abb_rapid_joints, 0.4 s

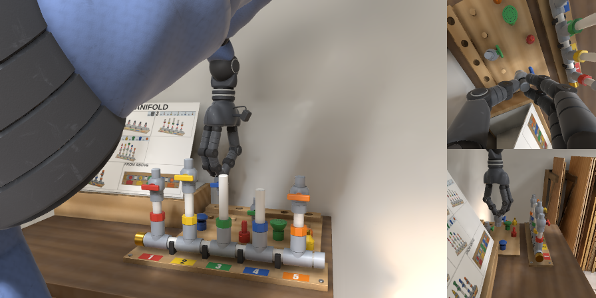R joints 128 16 -123 103 -61 34 7, 728 -7 993, -5 1 -100, -98 21 5, 8, tips 0 -14 176, 15 17 178, -15 16 178. Torso joints 569. Camera -35 -471 1168, 85 51 -14, 51 -86 -1
MoveAbsJ [128.2,16.0,-123.2,103.2,-60.9,33.6,6.7], vmax, fine, tool0;
g_MoveTo 8.2;
Set_thumb [0.0,-14.3,175.9];
Set_index [15.2,17.1,177.9];
Set_middle [-15.2,15.7,177.9];
Set_torso [568.9];

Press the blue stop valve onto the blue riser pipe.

MoveAbsJ [134.0,23.2,-123.5,110.6,-63.6,37.2,4.2], vmax, fine, tool0;
g_MoveTo 0.0;
Set_thumb [0.0,-3.3,171.9];
Set_index [15.2,6.9,173.9];
Set_middle [-15.2,5.5,173.9];
